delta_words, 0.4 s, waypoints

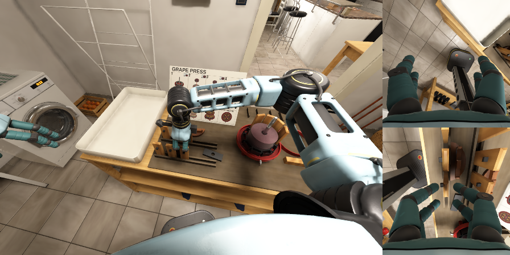R -32 455 274, 0 100 0, 18 0 98, 25, tips 19 -21 131, 19 20 131, -19 21 131, -19 -20 131. L -454 312 168, 0 100 1, 87 0 50, 112, tips 19 66 131, 19 -66 131, -19 -66 131, -19 66 131. Base. Camera 1463, 0 79 62, 100 0 0

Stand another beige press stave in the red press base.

R right 2 down 11 near 1 tipaway 0 close 1t500500500i500498500m500499500r500501500 L up 1 tipaway 0 B500500500
